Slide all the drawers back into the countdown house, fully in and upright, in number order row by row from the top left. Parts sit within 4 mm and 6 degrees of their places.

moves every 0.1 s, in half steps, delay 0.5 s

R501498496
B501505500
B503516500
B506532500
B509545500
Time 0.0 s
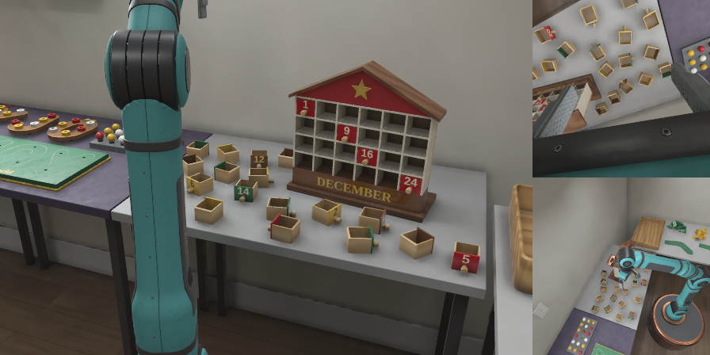C525 R451547572500600500414500551110

B511554500
B511555499
B510551499
B508541500
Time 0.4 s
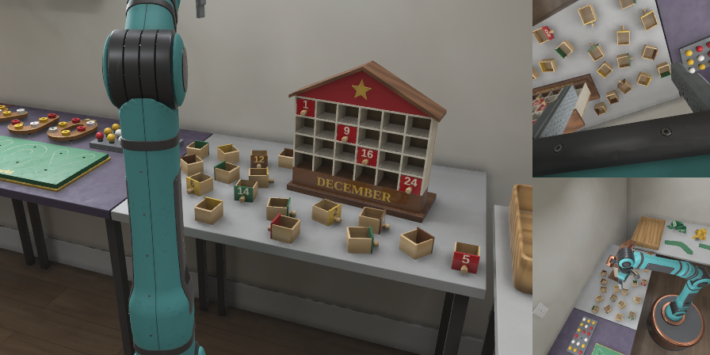C525 R447547575500600500414500551110

B505527500
hold
hold
hold
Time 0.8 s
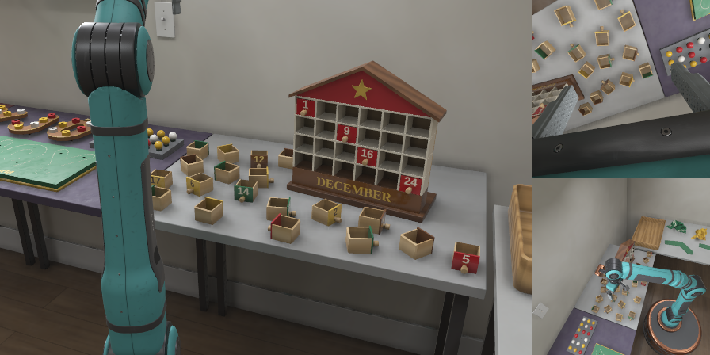C525 R431548590500600500414500552110

hold
hold
hold
hold
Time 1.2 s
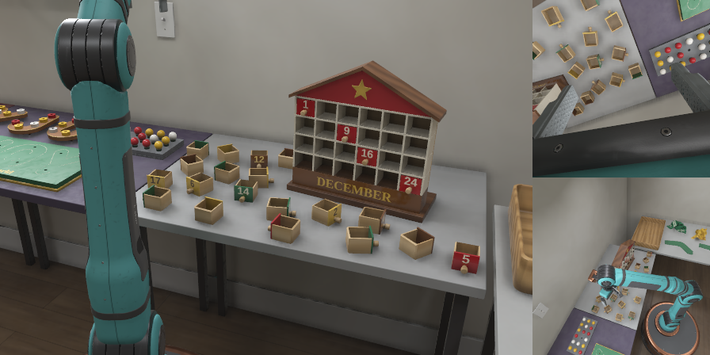C525 R424547596500600500414500552110

R501500496500500500460
R504518493504502499460
R509540486508502496460
R516574476515506492460
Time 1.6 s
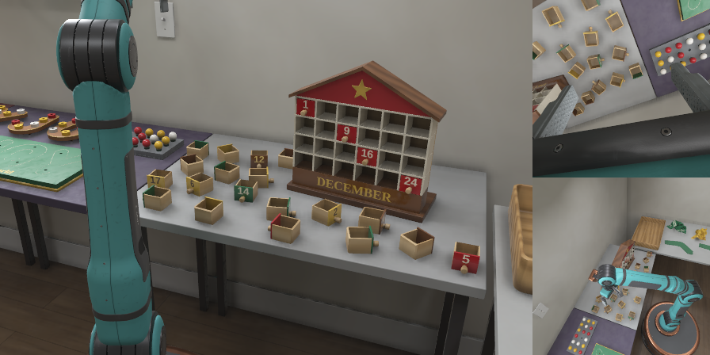C525 R424547596500600500414500552110

R522602471519506487461
R527622469524508485500
R527628469524508485500
R527630467524510485500
R527632467524510485500
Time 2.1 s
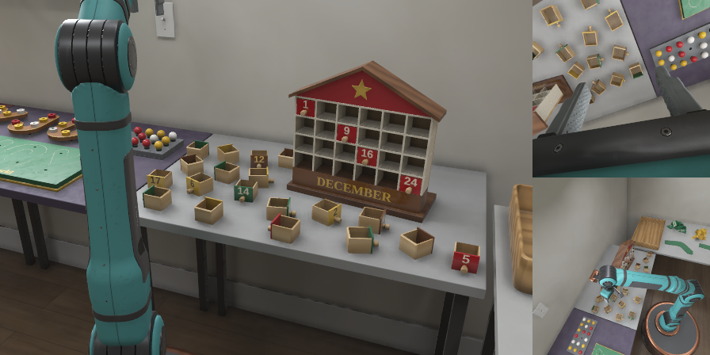C525 R425552595501600502415500552059

R527632467522508484500
R526630466522508484500
R525630468522508484500
R525628468522508484500
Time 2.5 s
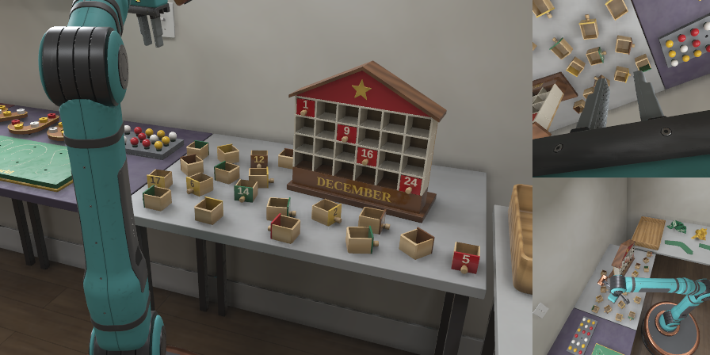C525 R429572590510599514417500556030

R527628467520506483500
R527628467520506483500
R527630467520506483500
R527628469520506483500
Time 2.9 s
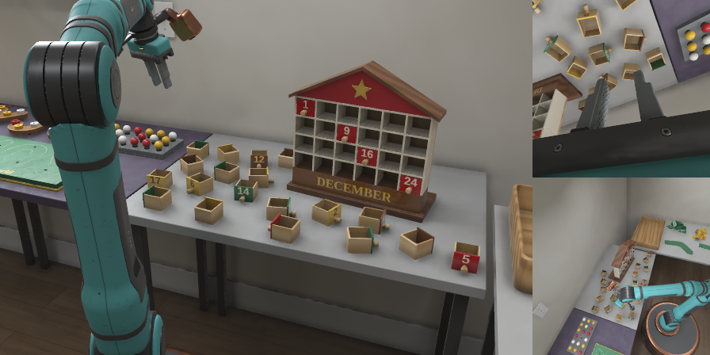C525 R435599584522594528421500561030

R525624468518506485500
R524614470515506486500
R519590474512504489500
R514562483509502492500
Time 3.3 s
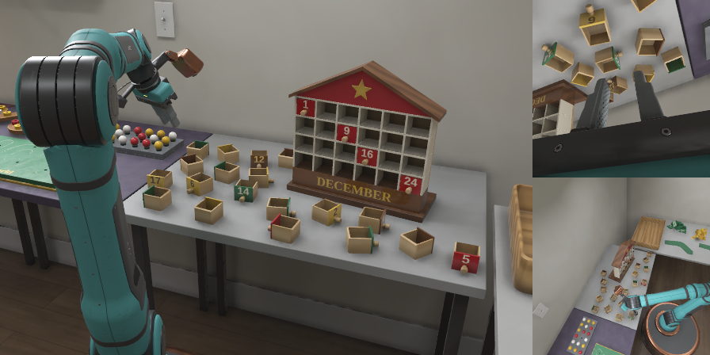C525 R439620579531587537424500564030

R507530490
hold
hold
R499498497
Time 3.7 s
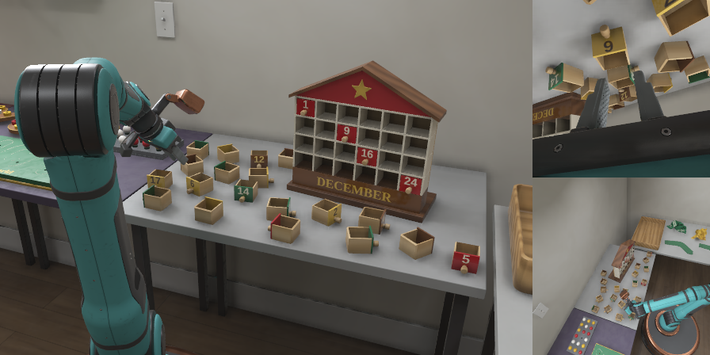C525 R445646573542578546426500568030

hold
hold
hold
R499496497
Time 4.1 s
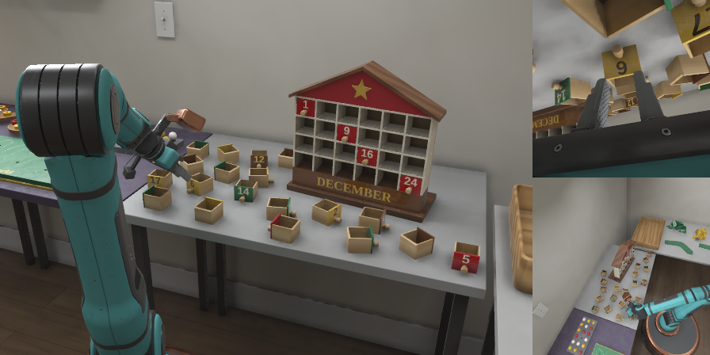C525 R446652572544576548427500568030

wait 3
R501514503
R506532506501498498500
R510548509500496500500
R510550509500496500500
R510544509
R508536507
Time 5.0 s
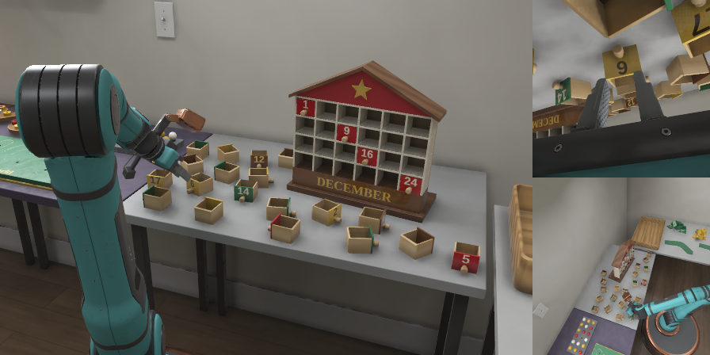C525 R446652571544576548427500568030

R505526504
R501514503
hold
R500500500
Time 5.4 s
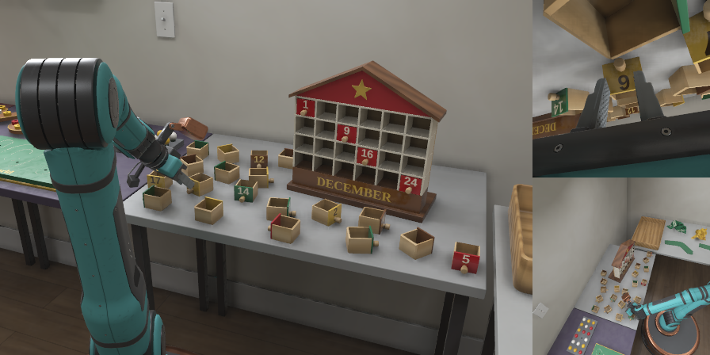C525 R447659573544576549426500567030

hold
R501498498500500500479
hold
hold
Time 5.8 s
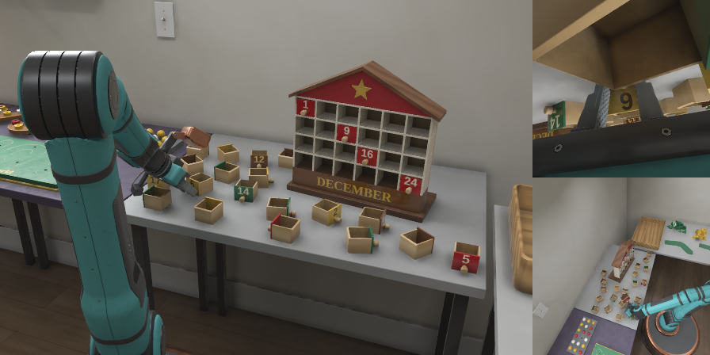C525 R449665574543576549425500566030

hold
hold
hold
R502478494
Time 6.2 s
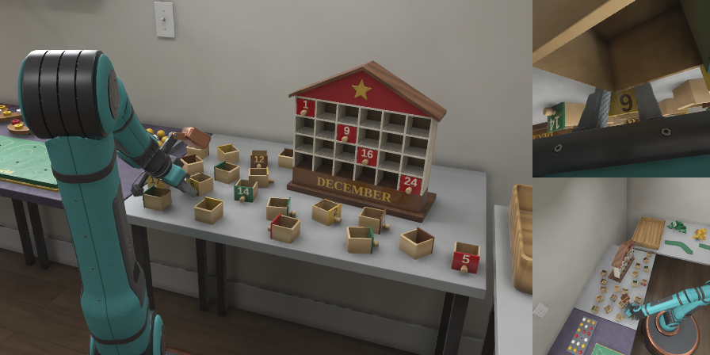C525 R449665575543576549425500567017

R507454490
R535432477500498500500
R565426466499498502500
R591432458499498502500
R604440456497498501500
R608448457498498499500
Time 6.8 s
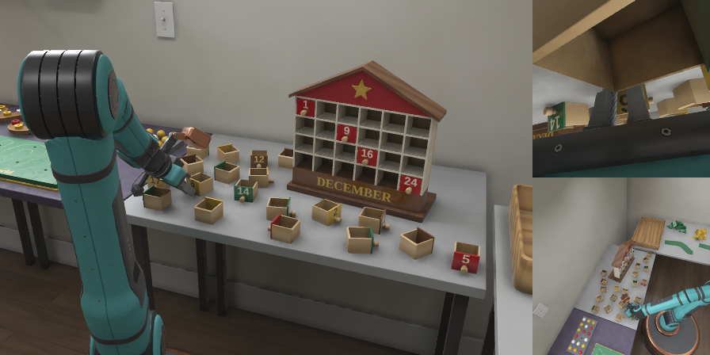C525 R449665574543576549425500566013

R608452457498498499500
R606454456
R609454455
R611456456499500497500
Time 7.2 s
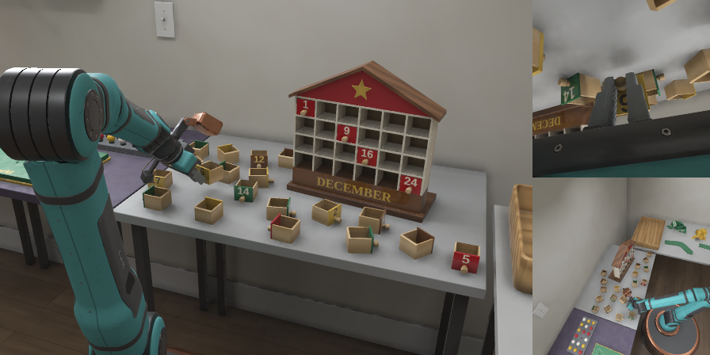C525 R461651568541577549424499565013

R613456454
R615456455498498499500
R615456455
R618456454500498500500
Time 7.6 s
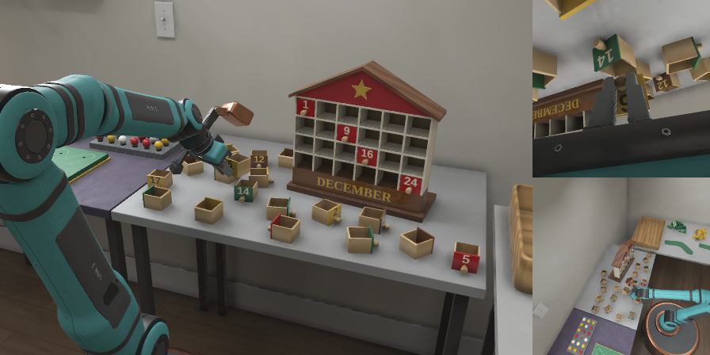C525 R480643561540578549423499564013

R620456452501498498500
R628456448501496498500
R630456447499496497500
R633456446501494498500
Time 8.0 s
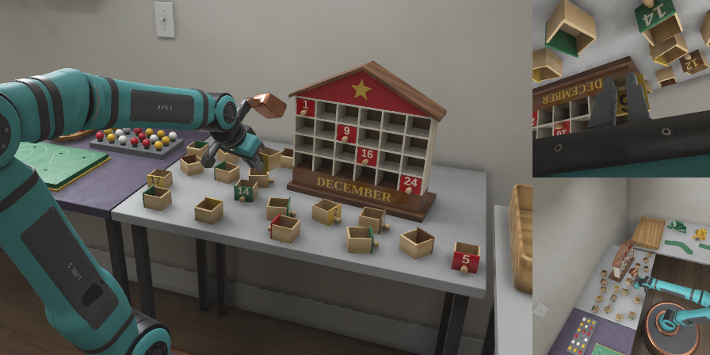C525 R498636554540578549423500563013

R633456446501492498500
R633454446501490498500
R632456448501490498500
R632456448501490498500
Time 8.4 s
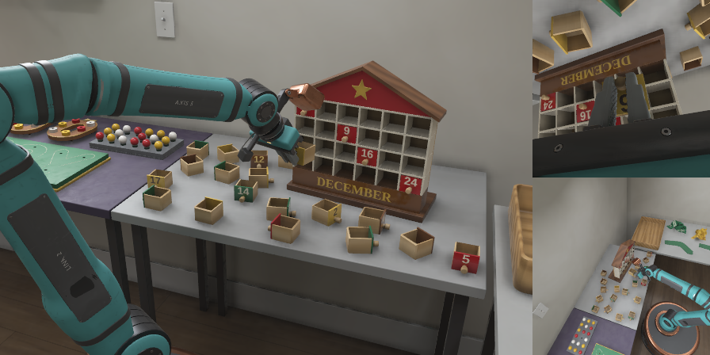C525 R520628545538578550421499561013

R629458451503490499500
R626460454503490499500
R609464461503490497500
R583472472
